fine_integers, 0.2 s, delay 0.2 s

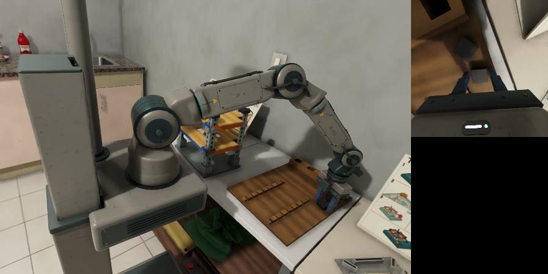R 644 -252 26, -1 -1 -100, -26 -97 1, 49. Base. Camera -148 -513 604, 52 71 -47, 83 -54 11
64350,-25152,2569,31058,-4119,-70,4926,0,0,0

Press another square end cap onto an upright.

64350,-25138,2565,31056,-4117,-67,2434,-5,2,1
